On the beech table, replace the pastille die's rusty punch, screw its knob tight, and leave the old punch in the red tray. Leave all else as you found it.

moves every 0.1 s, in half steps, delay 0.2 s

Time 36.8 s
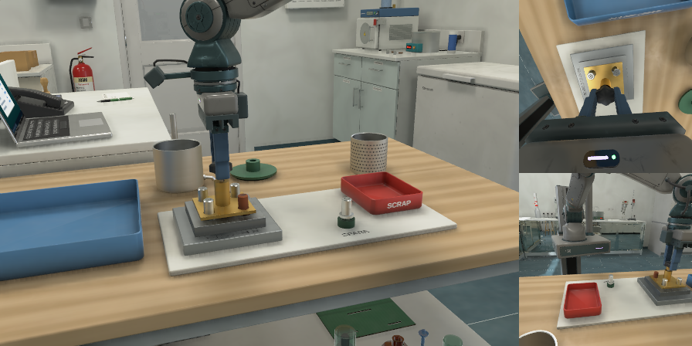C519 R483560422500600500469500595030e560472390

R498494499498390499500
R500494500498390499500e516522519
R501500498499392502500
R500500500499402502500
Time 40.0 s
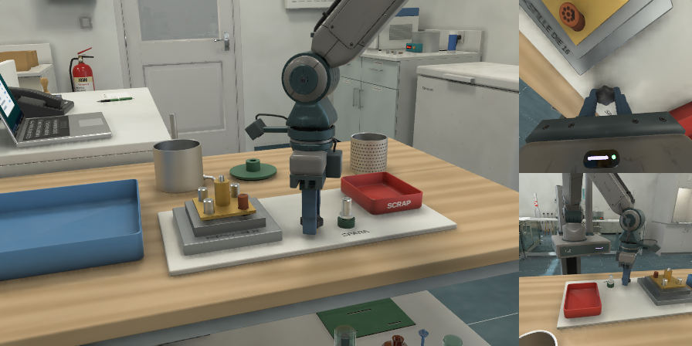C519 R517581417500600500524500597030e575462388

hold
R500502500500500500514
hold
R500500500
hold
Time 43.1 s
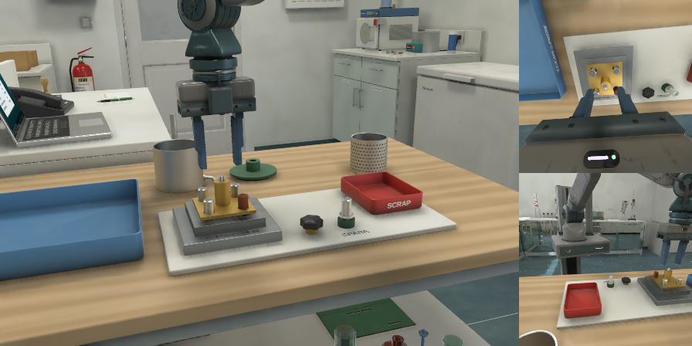C519 R483556422500600500596500528044e553466379

R501540503
R500548500
R501546498
R500536500
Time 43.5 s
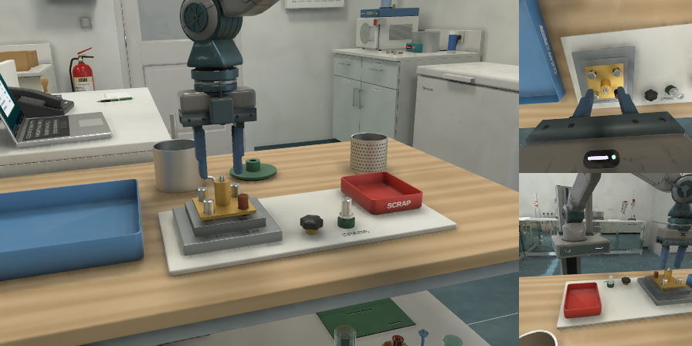C519 R483561423499600499596501527044e552468381

R502526501
R500518500
R500508500
R500502500
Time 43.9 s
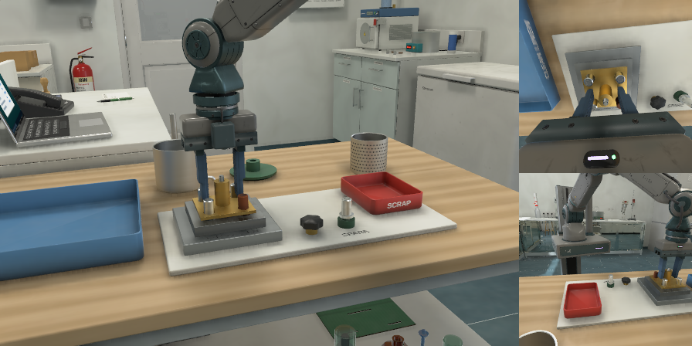C519 R483569423499600499596501527044e550471382

R500500500500500500460
R500500500500500500460
R500500500500500500471
hold
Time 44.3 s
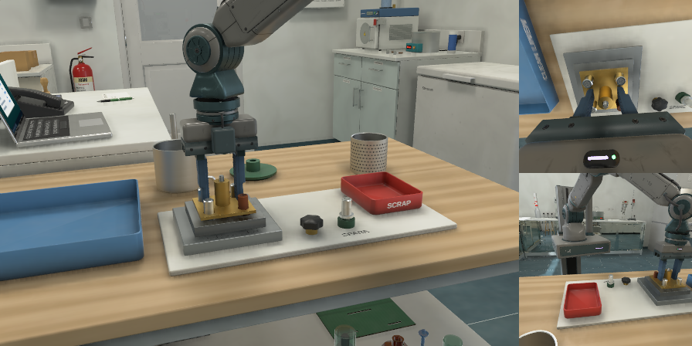C519 R483570423499600499596501527029e550472382

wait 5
R500492500
R500480500
R500464500
R500452500
R500440500
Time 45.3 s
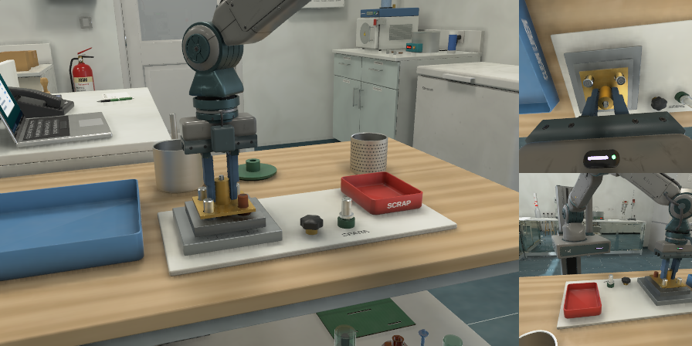C519 R482569423499600499596501527023e550471382

R504436501
R517442507
R533454513
R555472524e543476506
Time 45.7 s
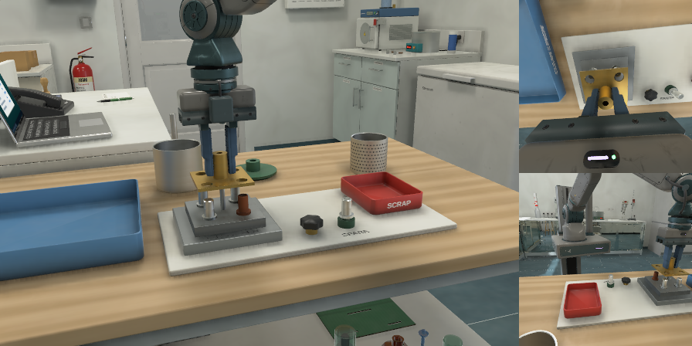C519 R483557423499600499596501527023e552466380

R570486530
R583498535
R585508534
R578528531
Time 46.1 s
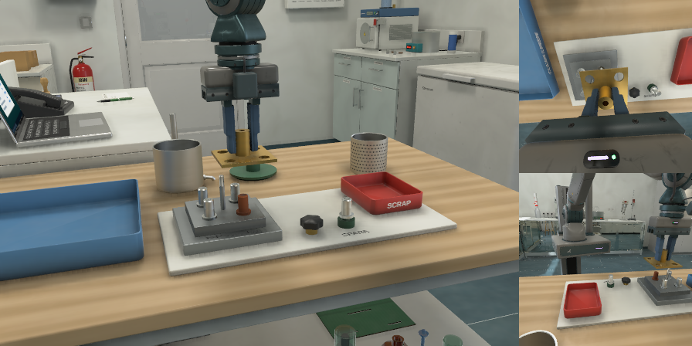C519 R493551428499600500596501527023e561461380

R569550528
R548570519
R526578510
R512572503
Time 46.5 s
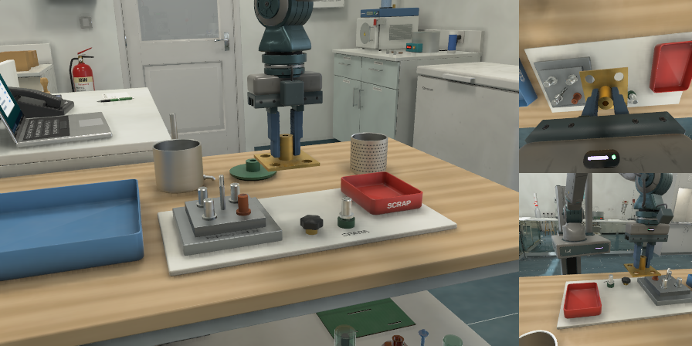C519 R510558435499600500596501527023e569459383

R504560500
R501544498
R500532500
R500520500
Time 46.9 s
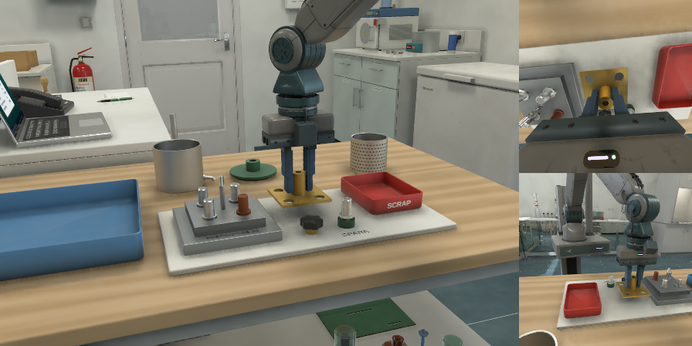C519 R514574437500600499596501527023e568465388

R500512500
R501506498
hold
hold
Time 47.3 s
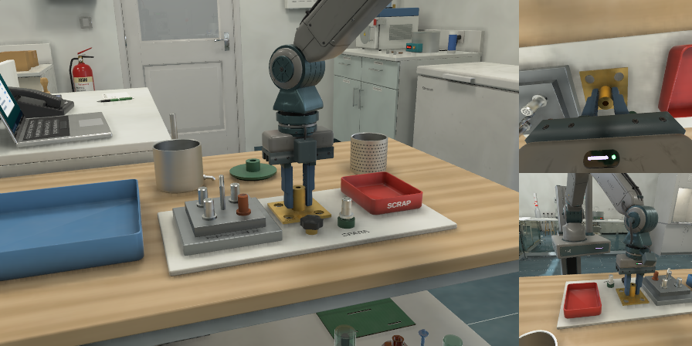C519 R514580437500600500596501527023e566468390

hold
R500498500
R500500500500500500518
hold
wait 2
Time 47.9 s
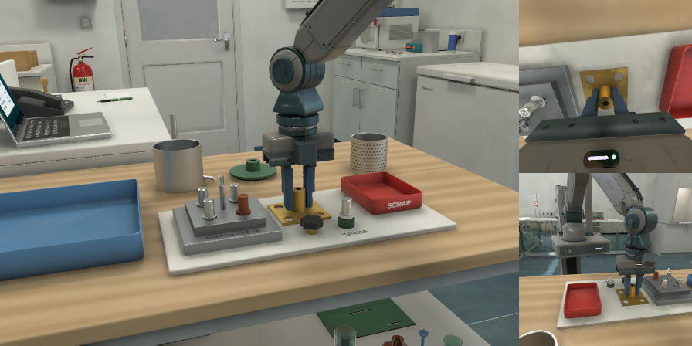C519 R514580437500600500596501527026e566468390

R500494500
R500484500e512492498
R500470500
R502456501
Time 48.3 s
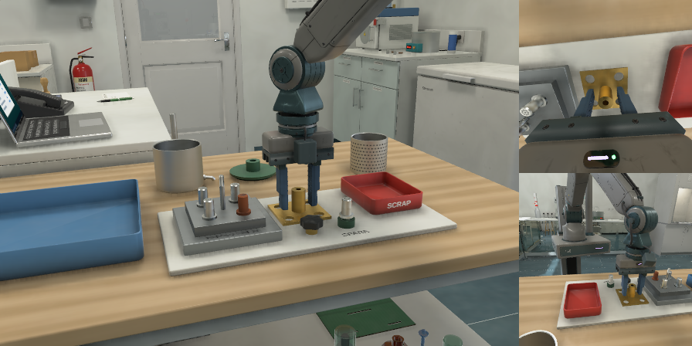C519 R514579437500600500596501527041e566468390

R497442497500500500492
R491434494
R480436485
R463446470
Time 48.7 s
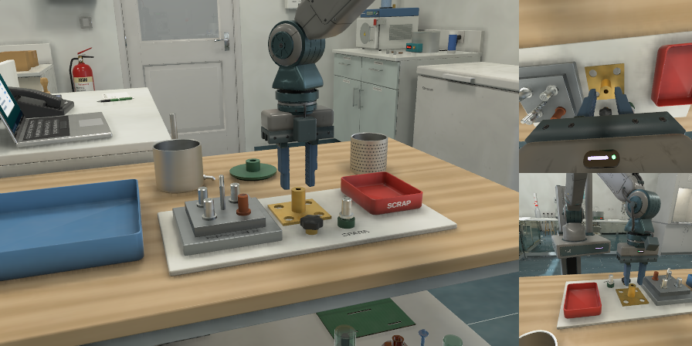C519 R513569436499600500596501527033e569464388

R444460456
R436478450
R439492454
R447502459
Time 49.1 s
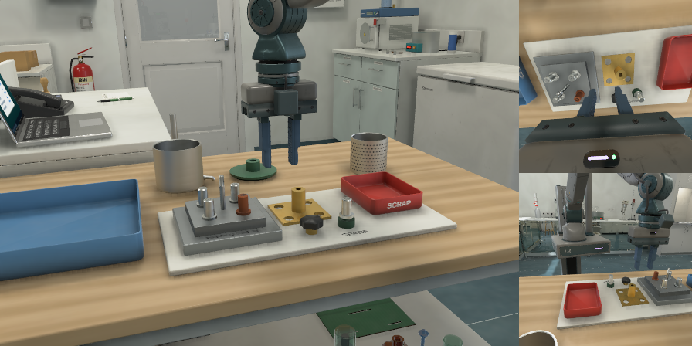C519 R504558429499600500596501527033e567459382

R459504468
R470504477
R479502483
R486502488
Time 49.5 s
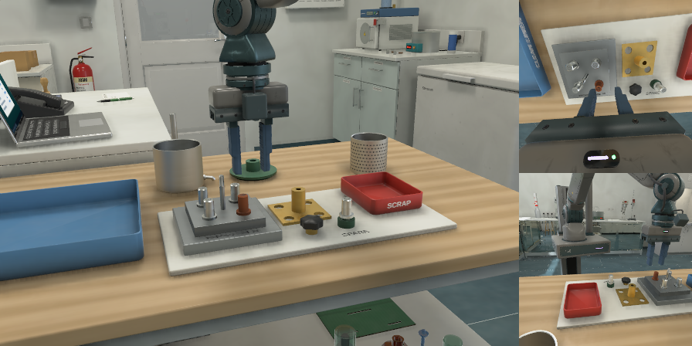C519 R494558420500600500596500527033e560459378

R492500493
R496500499
R498500499
hold
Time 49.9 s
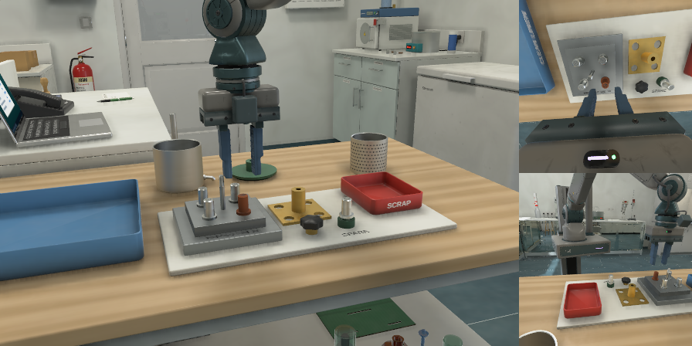C519 R491558418500600500596501527033e558460377

hold
hold
R500510500
R500524500
R501538498e497516514
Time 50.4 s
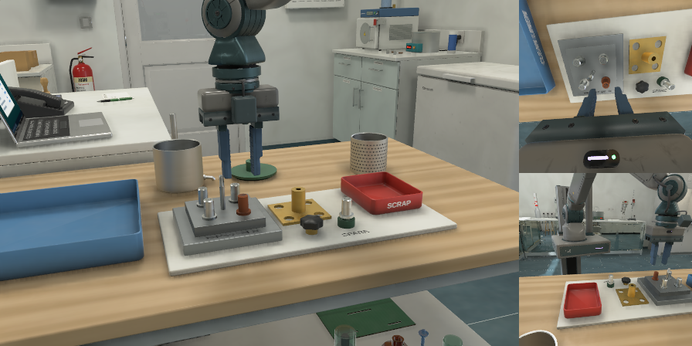C519 R491559418499600499596501527033e558460377

R501544498
R500542500
R500534500
R500524500
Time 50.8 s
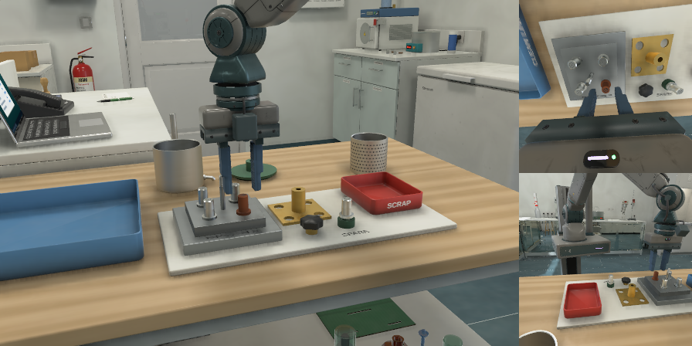C519 R491566418499600499596501527033e557463379

R502514501
R501508498
hold
R500500500
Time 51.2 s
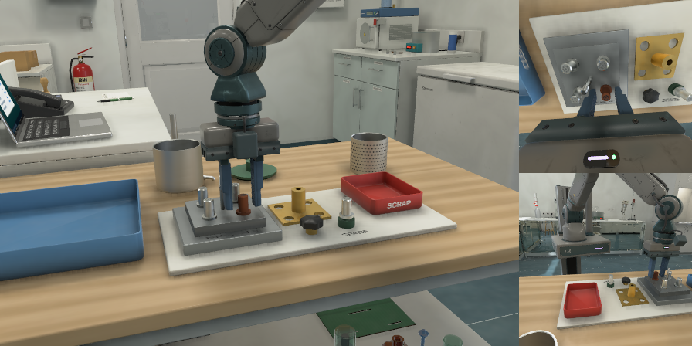C519 R491571418499600499596501527033e555465381

R502500501500500500466
hold
hold
hold
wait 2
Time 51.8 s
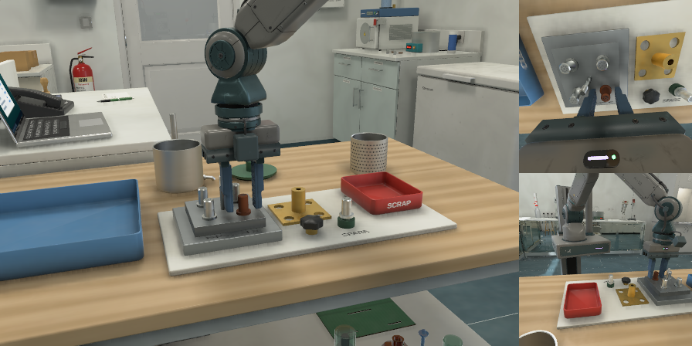C519 R491572418500600499596501527033e555466381

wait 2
R500492500
R500484500
R500474500
R502468501
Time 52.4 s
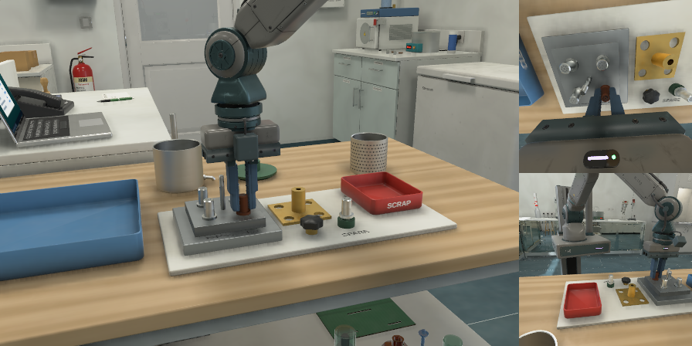C519 R491572418500600499596501527014e555465381

R509456504
R520450508
R542458515
R560470522
